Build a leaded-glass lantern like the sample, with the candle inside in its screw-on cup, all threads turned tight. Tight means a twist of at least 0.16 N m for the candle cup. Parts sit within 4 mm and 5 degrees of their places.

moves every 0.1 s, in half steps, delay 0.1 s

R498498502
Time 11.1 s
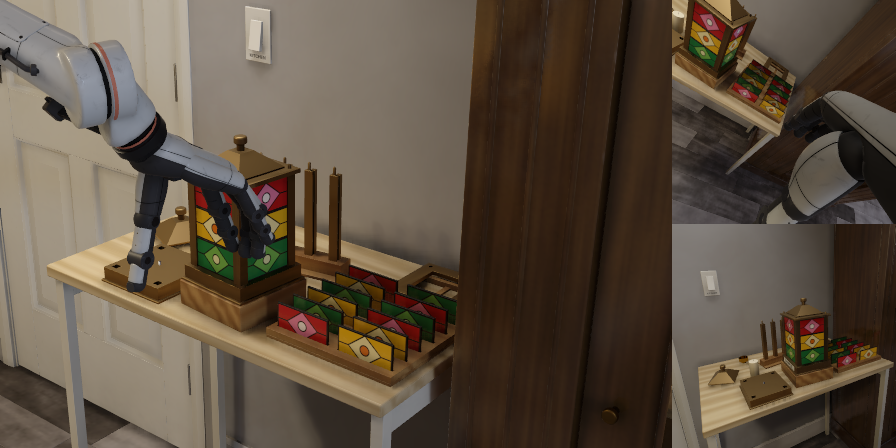C523 R456642546499600501568500574136t521485675i530648677m506649678r482650673l460647646e346553560

hold
Ri501500500m501500500r500485502l500497502
Ri503500500m502500500r501441491l502469509
Rm503500500r502416458l509424494
Ri503501500r503429424l511414454
Rr501468434l507445436
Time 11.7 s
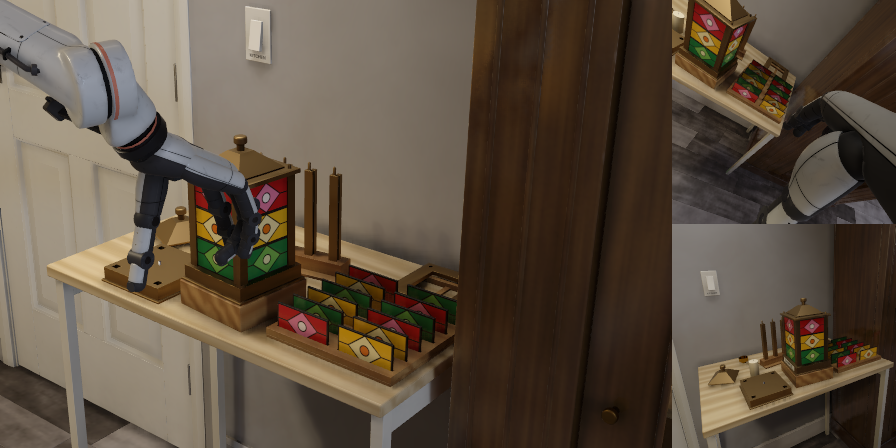C523 R456642546499600501568500574136t521485675i533649677m508649678r484562630l468570638e346553560

Rr501494465l501486451
Rl500502478
Ri500499500r501500497l501501492
R494494506t500506502i500494501m500494500l501500495
R491486515t500511502i500489501m500488500
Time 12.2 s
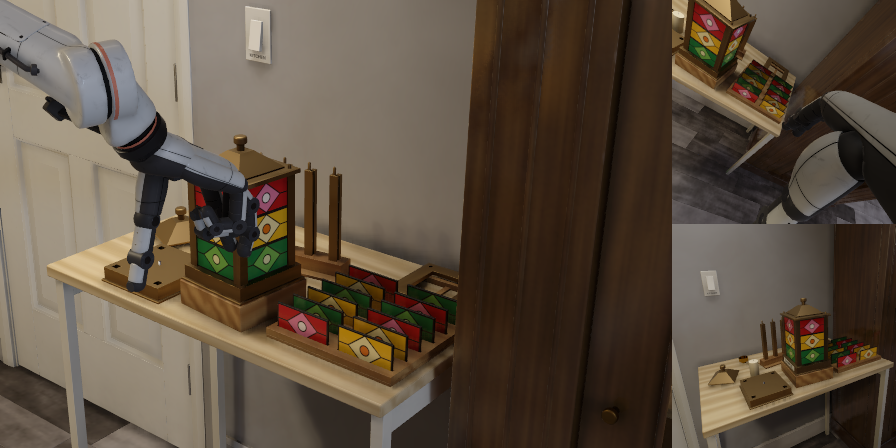C523 R456642546499600501568500574136t521485675i534642679m509648678r486557594l470555586e346552560

R478486535500502500500t500511501i500493499m500488500
R463492560t500511500m500488500
R451496587500504500500t500509499i500494498m500488500
R442498606500504500500t500511500i500489500m500488500
R435500614500504500500t500512500i500488500m500488500
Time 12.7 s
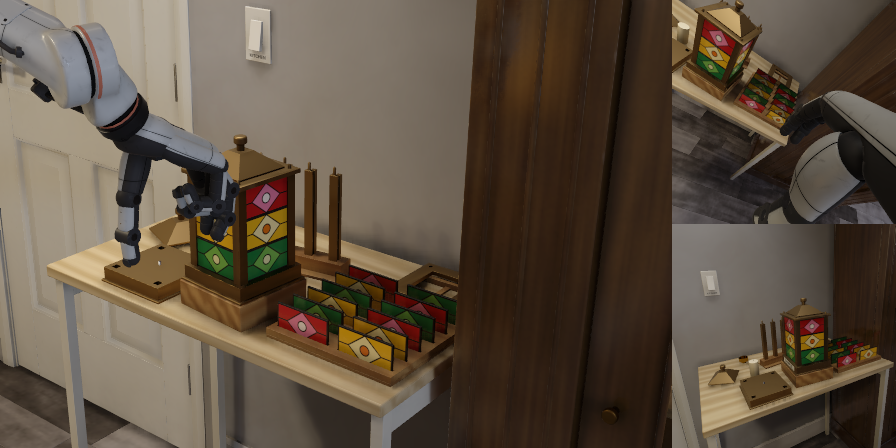C523 R445640565499600500570500572103t522504677i533629678m509627678r486557594l470555585e333546569

R435500616500504500500t500512500i500487500m500488500
R435500616500504500500t500510500i500488500m500488500
R435500618502504500500t500510500i500488500m500488500
R433498618502504500500t500510500i500495500m500495500
R433498616502504500500t500508500i500495500m500496500
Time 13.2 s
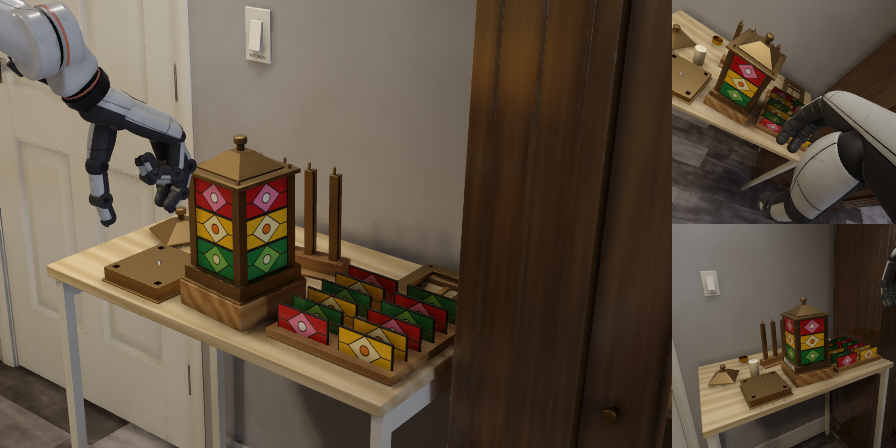C523 R429641593500600499573501569071t522519677i533612678m509610678r486557594l470555585e314543577

R433498616t500502500i500497500
R433500618502504500500t500498500i500499500m500499500
R435500618502504502500t500506499i500497499m500496499r500501499l501500499
R435498616504504502500t500502500i500499500m500499500r500501500l501500500
R435498618504504500500t500506500i500497500m500497500r500500499l500500499
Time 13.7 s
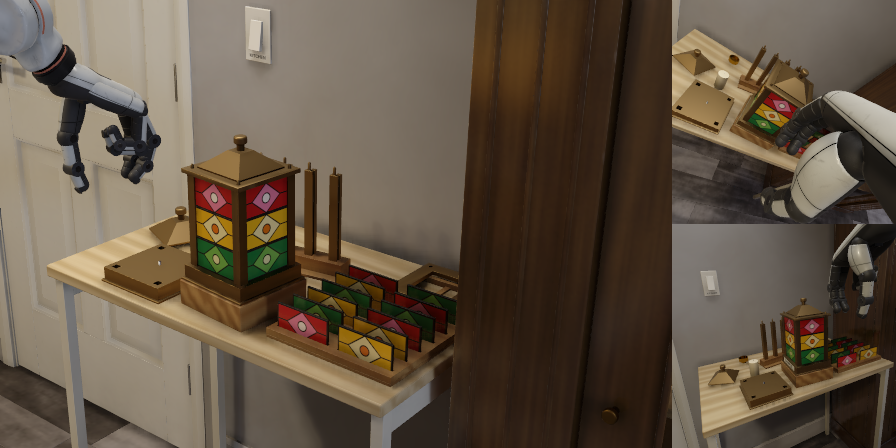C523 R409641628499600499576501565059t522527676i533607678m508606677r486557593l470555584e294544573

R435500616502504500500t500499500i500500501m500502500r500500501l500500501
R435500618t500499500
R435498618504504502500i500501500
R435498620504504502500
R433500620502504502500
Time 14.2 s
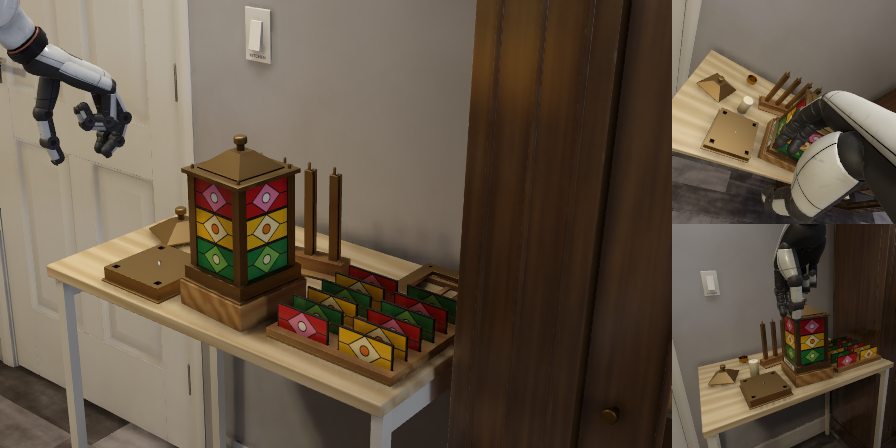C523 R391641659500600499578501562061t522526676i533607678m509608677r486557594l470555585e298544567

R433500618502504502500
R435500616504504502500
R435500618504504502500
R435502618502504502500
R435502618502504502500
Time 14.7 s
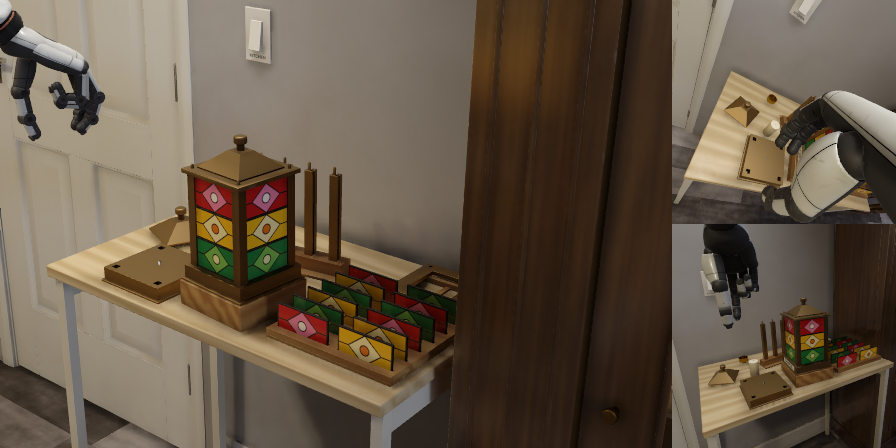C523 R373641691500600499581501559061t521526677i533607678m509608677r486557594l470555585e310542579

R437500616502504502500
R437500616502504500500
R437500614502504500500
R436500612502504502500
R440500606502504502500
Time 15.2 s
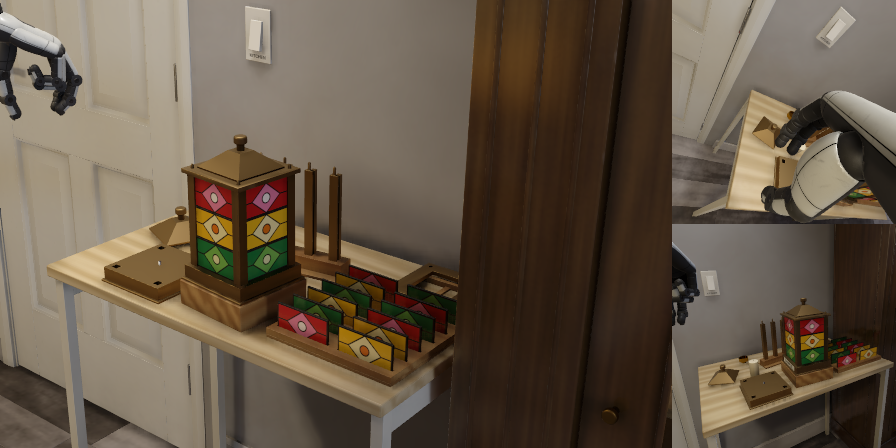C523 R355641723500600498584501555061t521526677i533607678m509608677r486557594l470555585e314547604

R451500589
R464500564502502500500
R480504535
R491514513504500502500
R498514500
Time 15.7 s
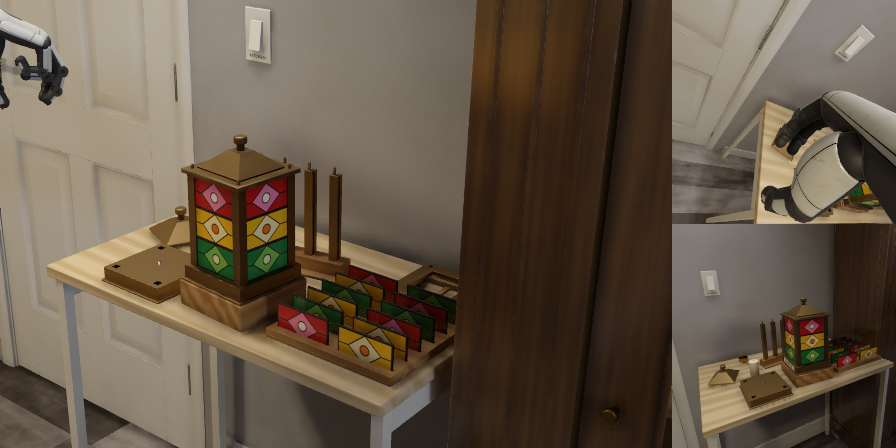C523 R346644739500600499585500553061t522526677i533607678m509608677r486557594l470555585e312552618

R502506496
hold
hold
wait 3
R502496494
hold
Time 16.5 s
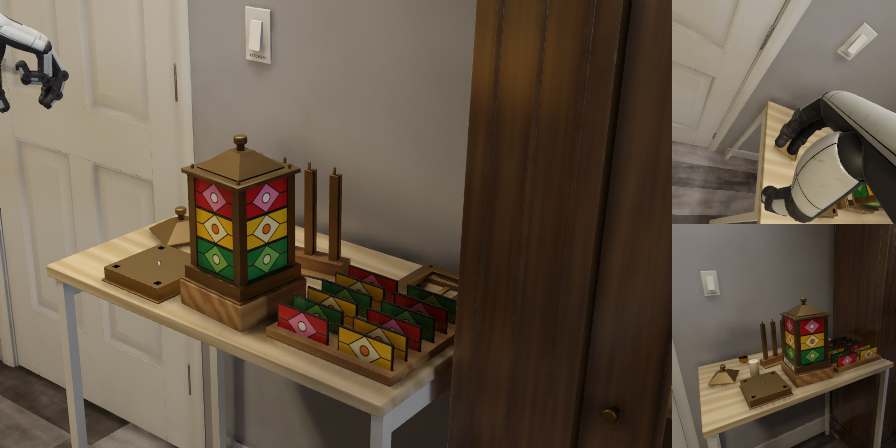C523 R346644739500600500585500553061t522526677i533607678m509608677r486557594l470555585e313552617

hold
hold
hold
B504496500
B510489500
B517481500
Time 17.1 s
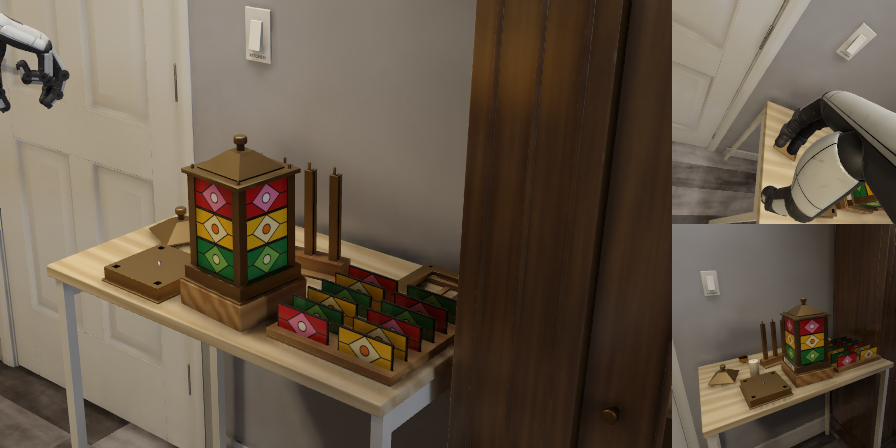C523 R348644739500600500585500553061t522526677i533607678m509608677r486557594l470555585e315552617

B523474500
B529468500
B534463500
B538459499
B541455499
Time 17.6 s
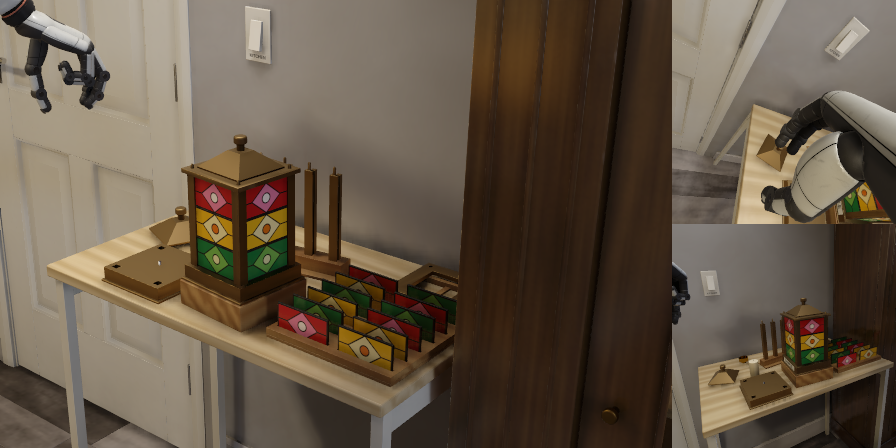C523 R373644738500600500585500553061t522526677i533607678m509608677r486557594l470555585e340552617

B544452500
B546450500
B546450499
B546450499
B544452500
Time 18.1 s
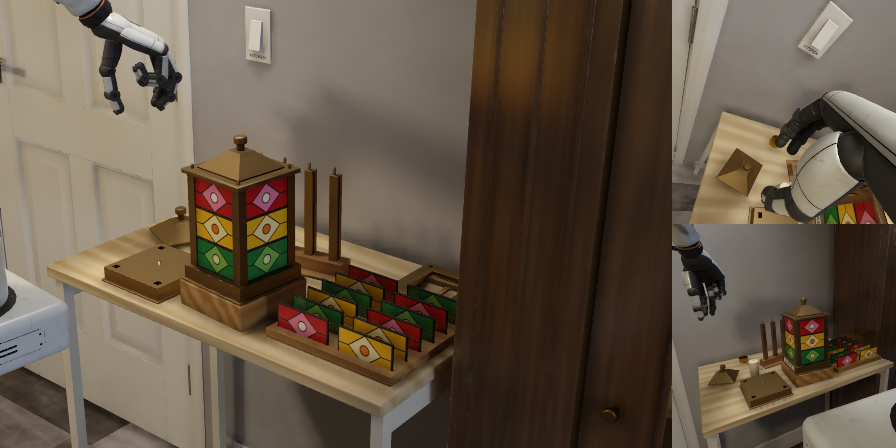C523 R410644738500600500585500553061t522526677i533607678m509608677r486557594l470555585e376552617

B542454500
B538458500
B535462499
B530467499
B524473500
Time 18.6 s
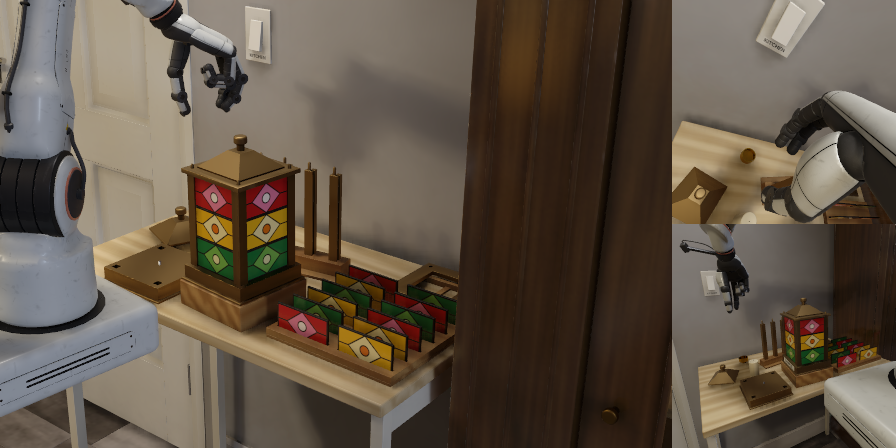C523 R441644738500600500585501553061t522526677i533607678m509608677r486557594l470555585e406552616

B518480500
B511488500
hold
hold
hold
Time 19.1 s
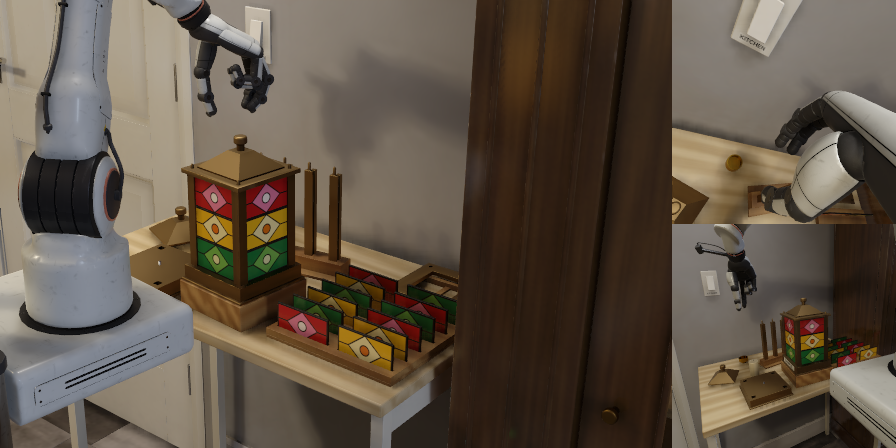C523 R448644738500600500585501553061t522526677i533607678m509608677r486557594l470555585e414552616

hold
hold
hold
hold
R502496500
R506498504500496500500
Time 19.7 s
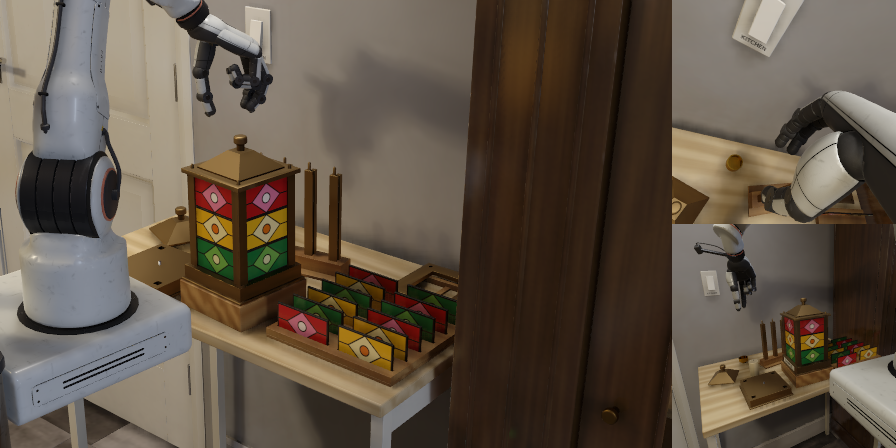C523 R448644738500600500585500553061t522526677i533607678m509608677r486557594l470555585e414552616

R513516511500492500500
R519540519500490500500
R526566533500486500500
R532582540502482500500
R537592544502480500500
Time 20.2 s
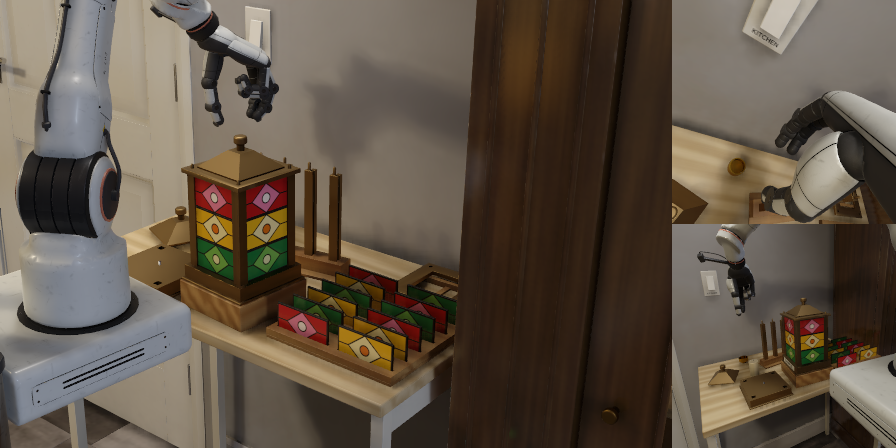C523 R453655744500600498579501561061t522526677i533607678m509608677r486557594l470555585e417557625

R537592542502480500500
R532578538504482500500
R526560529504486500500
R515540515504492500500
R506530504
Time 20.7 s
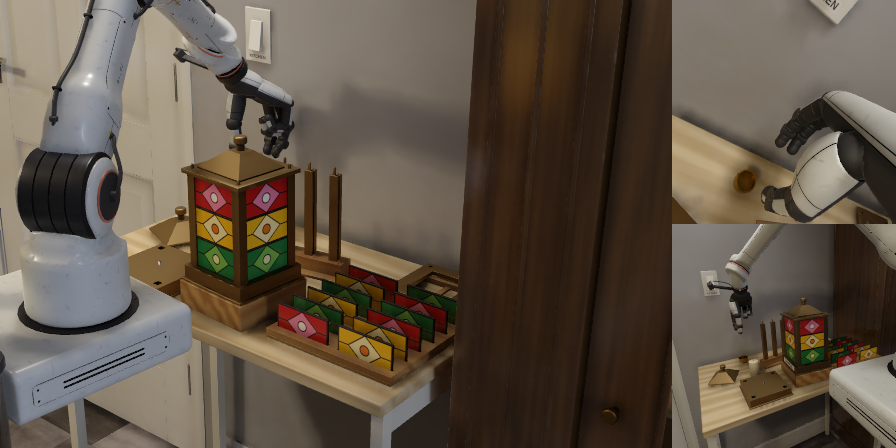C523 R461676754499600498568502573061t522526677i533607678m509608677r486557594l470555585e423567636

R500514498
hold
hold
hold
hold
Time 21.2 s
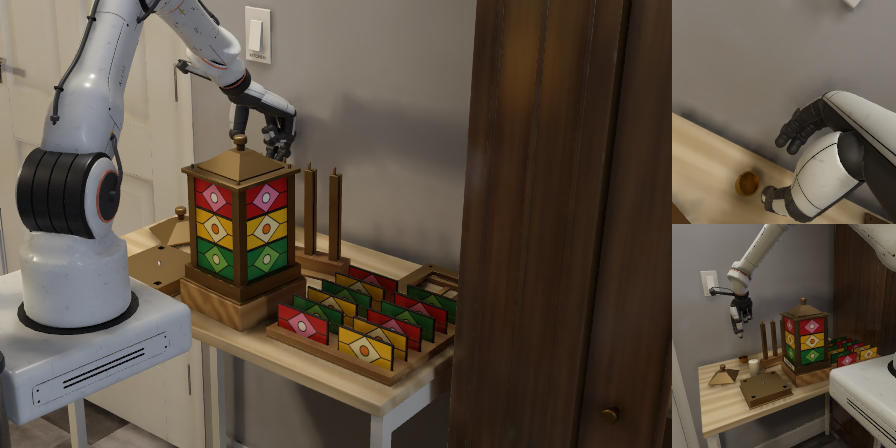C523 R461680755500600499568501573061t522526677i533607678m509608677r486557594l470555585e423567637

R502506498e500510502
R502522498e500526502
R500538496e500540502
R500548496e500546502
R500550498e500548504
R500546498e500546504
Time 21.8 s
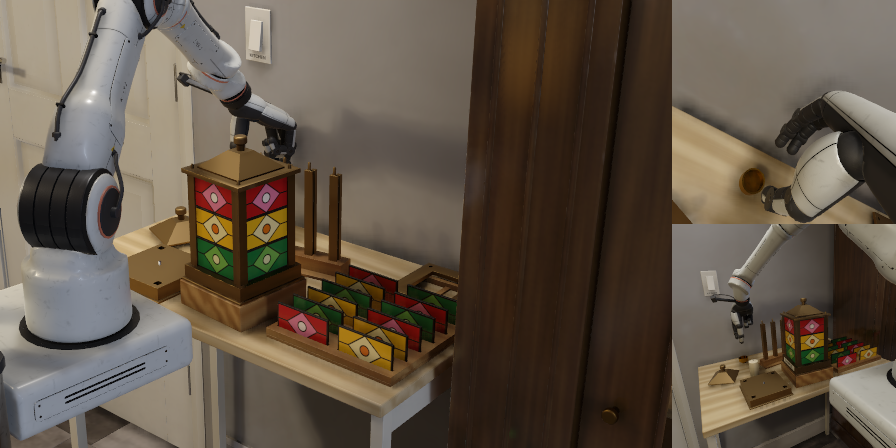C523 R461689755500600499568501573061t522526677i533607678m509608677r486557594l470555585e424578638

R500538498e500542500
R500536496e500542500
R500538496e500542500
R500532498e500540498
R500516498e500528496
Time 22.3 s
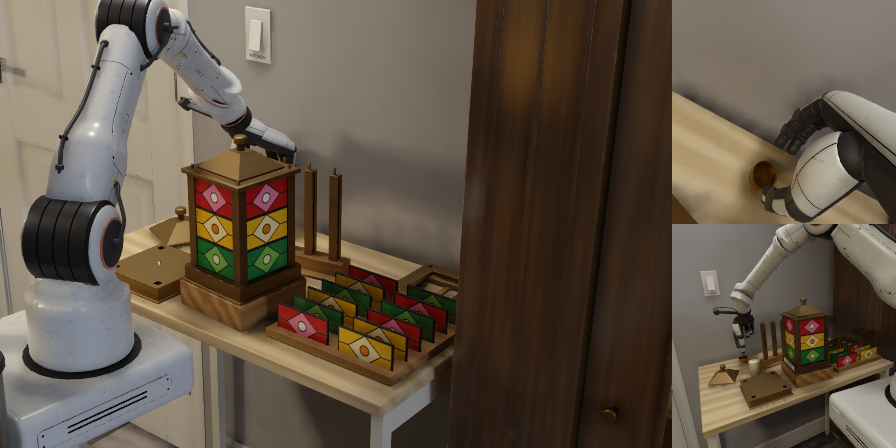C523 R461701755500600499568501573061t522526677i533607678m509608677r486557594l470555585e423589637

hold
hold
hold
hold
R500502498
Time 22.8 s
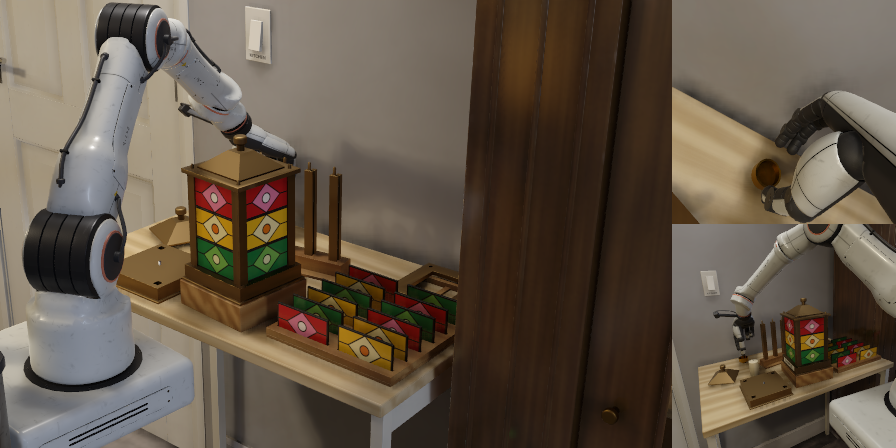C523 R461702755500600499568501573061t522526677i533607678m509608677r486557594l470555585e423590637

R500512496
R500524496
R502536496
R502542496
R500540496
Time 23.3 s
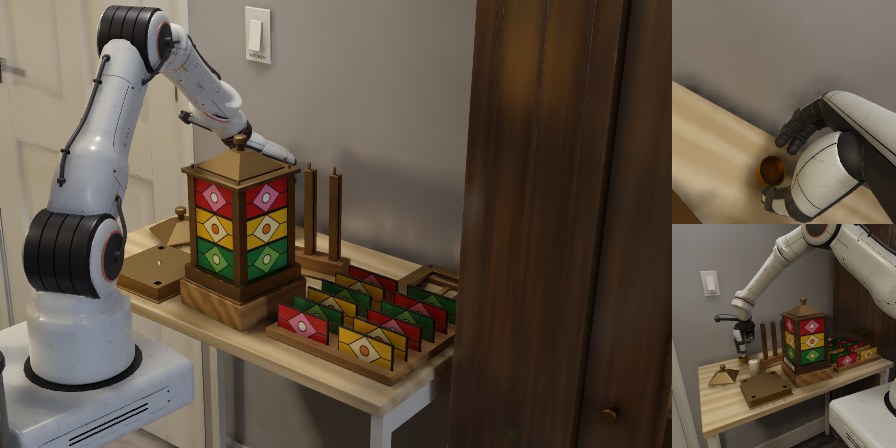C523 R461708755500600499568501573061t522526677i533607678m509608677r486557594l470555585e424593640

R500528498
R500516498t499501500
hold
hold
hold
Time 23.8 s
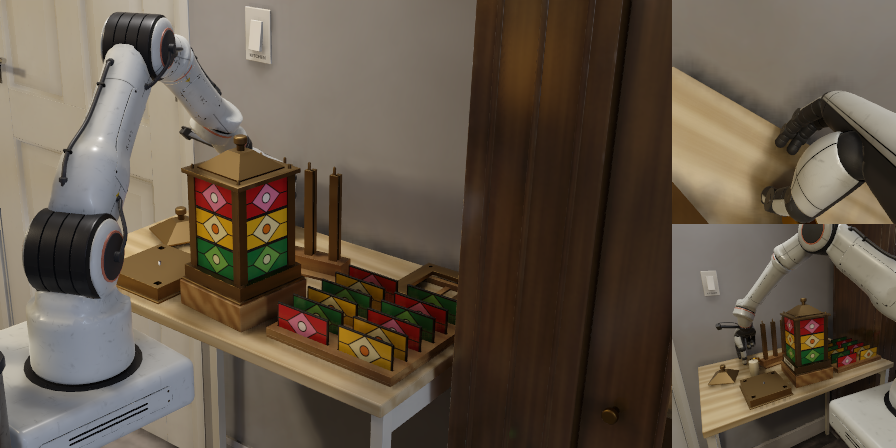C523 R461714754500600499568501573061t521525677i533607678m509608677r486557594l470555585e424594641

hold
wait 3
R500484500
R500470500
R500458498
R500456496
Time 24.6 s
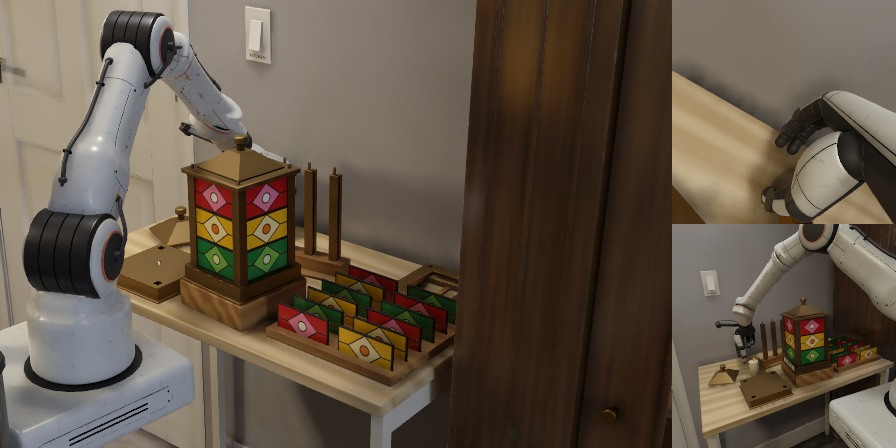C523 R461710755500600499568501573061t521525677i533607678m509608677r486557594l470555585e424592639

R500460498
R500470498
R500484496
hold
hold
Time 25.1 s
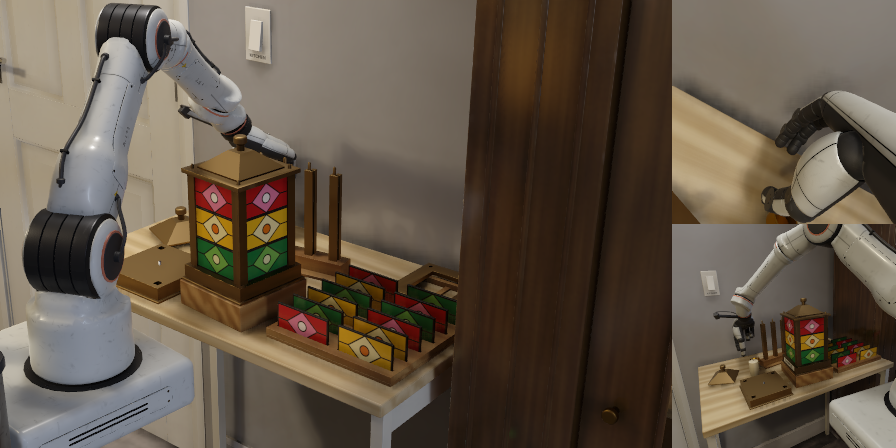C523 R461702755500600499568501573061t521525677i533607678m509608677r486557594l470555585e423590637

hold
hold
R508502494496502494500
R513506487487504487500
R521512477479506479500
R528516470472508472500
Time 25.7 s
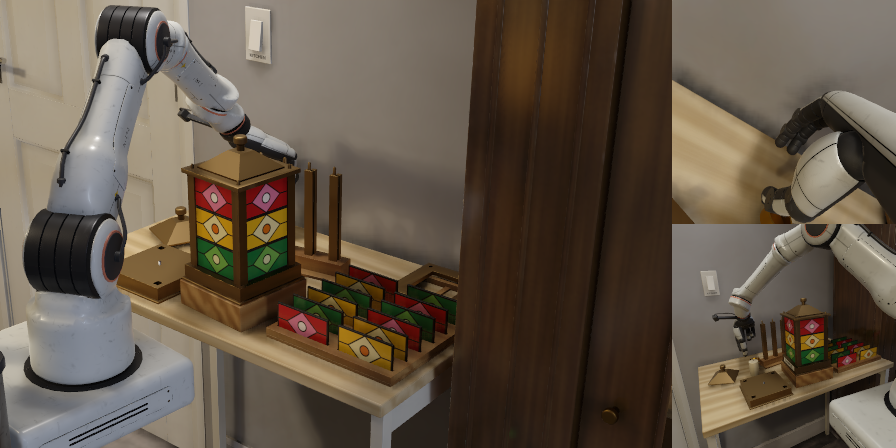C523 R464704752508599490570501571061t521525677i533607678m509608677r486557594l470555585e422592639

R530518470470508470500
R525516475472506474500
R511510475481504483500
R495504478491502490500
R487500481
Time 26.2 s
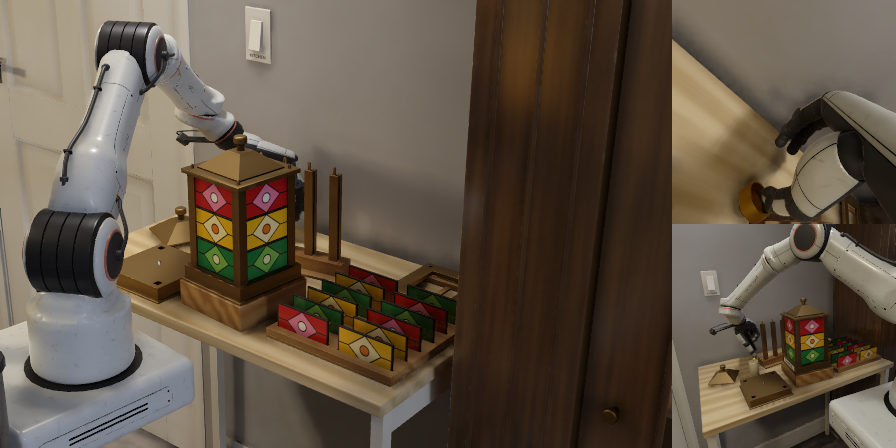C523 R470707744525592471574501567061t521525677i533607678m508608677r486557594l470555585e420598645

R481500483498500498500
R479500485
R479498483
R479494481
R479488481
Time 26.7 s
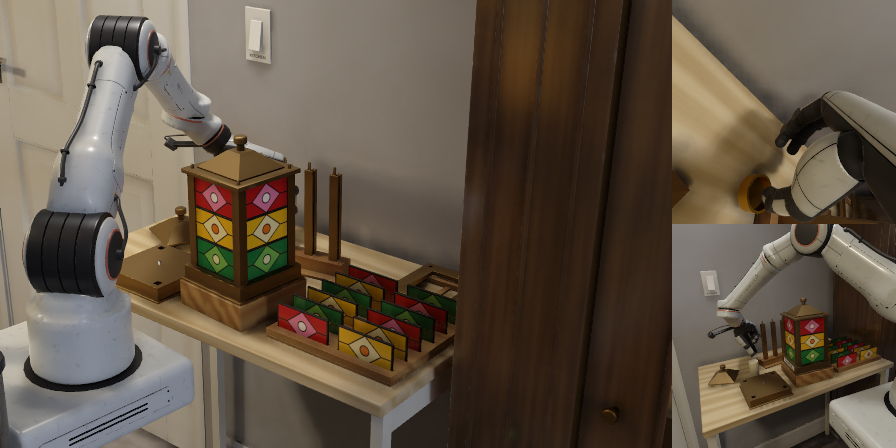C523 R464707740526592470574500567061t521525677i533607678m508608677r486557594l470555585e417595643

R477484481
R477478481
R479478483
R483482483
R489488489
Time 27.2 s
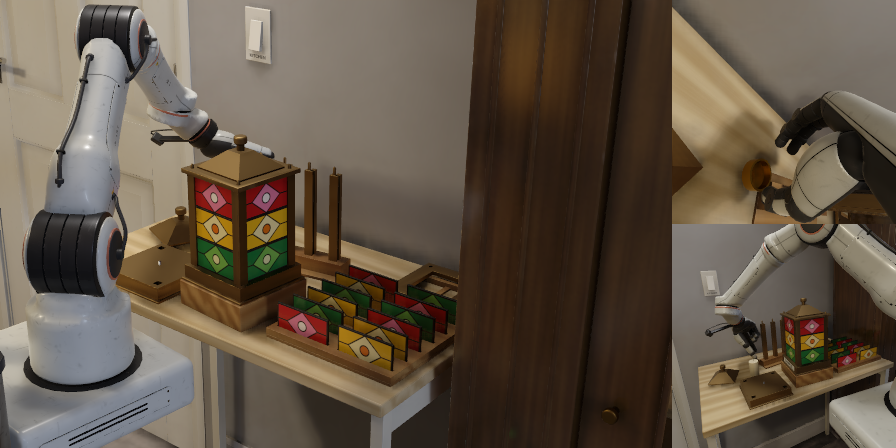C523 R459703736526592471574500567061t521525677i533607678m508608677r486557594l470555585e415590639

hold
hold
hold
R498508496500496500500
R496520494500492500500
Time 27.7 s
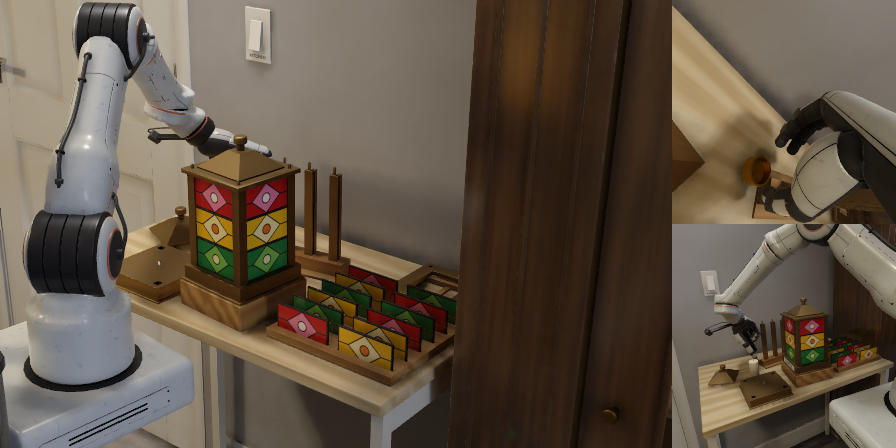C523 R458703735527592470573501568061t521525677i533607678m508608677r486557594l470555585e414590638

R494534492502490500500
R494542492502490500500
R496540494
R500528496
R500514498
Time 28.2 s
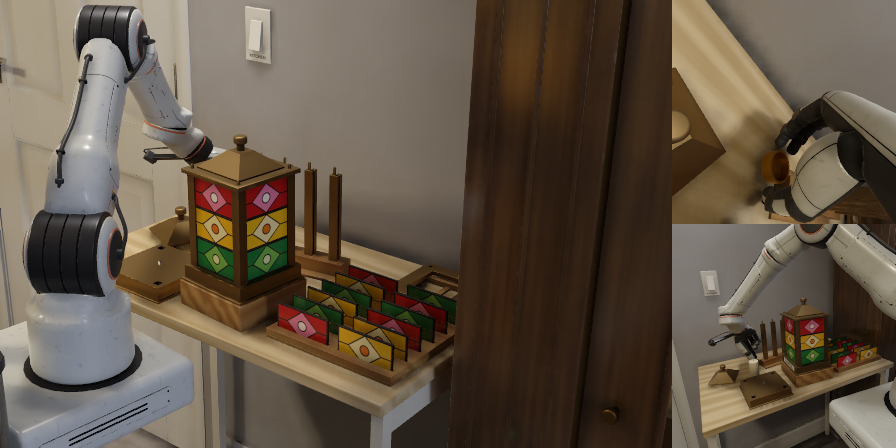C523 R457713735528592472569500573061t521525677i533607678m508608677r486557594l470555585e414592640

hold
R500496498
hold
Rt500503500i500497500m500498500
Rt500505500i500495500m500496500
hold
Rt500504500i500495500m500496500
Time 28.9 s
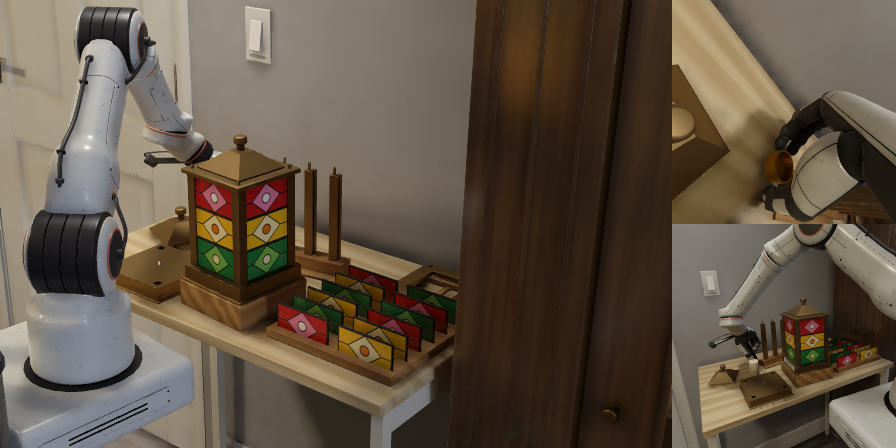C523 R457714735528592473569500573055t521529677i533604678m508605677r486557594l470555585e414592640

Rt500504500i500495500m500496500
Rt500504500i500495500m500496500
Rt500504500i500495500m501496500
Rt500504500i500501500m501496500
Rt500499500m500496501
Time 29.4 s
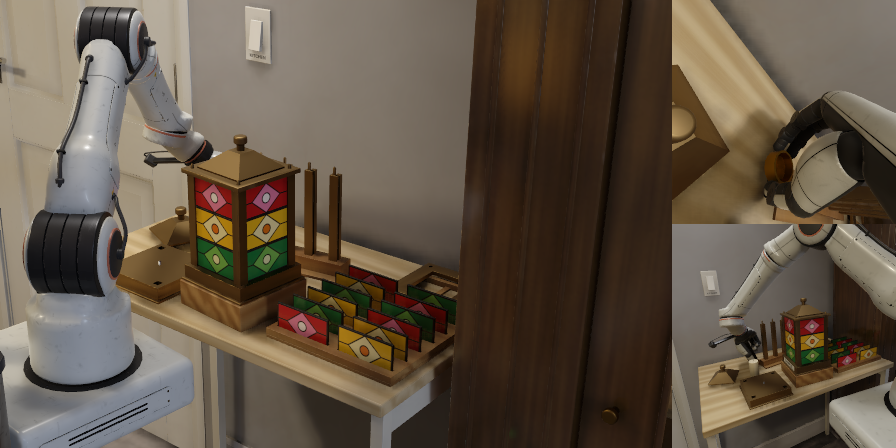C523 R457714735528592473569500573044t521533677i533598678m509599677r486557594l470555585e414592640

Rt500499500m500496501
Rt501511498i500493499m500496499r500500498l501500498
Rt502525494i499487497m500492496r500500496l501500496
R500496496t503534490i498483496m499488494r500500496
R500480498t502531491i498485496m499487495r500500496l501501496
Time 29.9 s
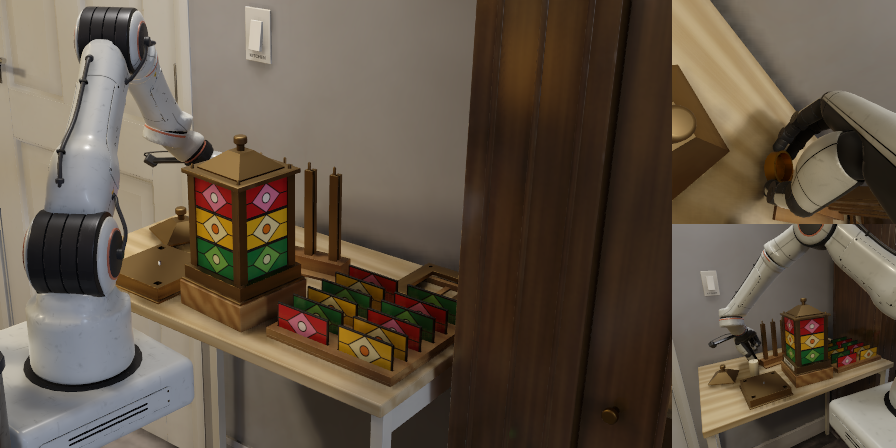C523 R457714735528592473569500573040t522536676i534597678m509597678r486557591l470556582e414592640

R500462498i498484496m499486495r500500496l501501496
R500446498r500500496
R500438496r500501496l500501497
R498432496r500501496l500501497
R490434495498498500500
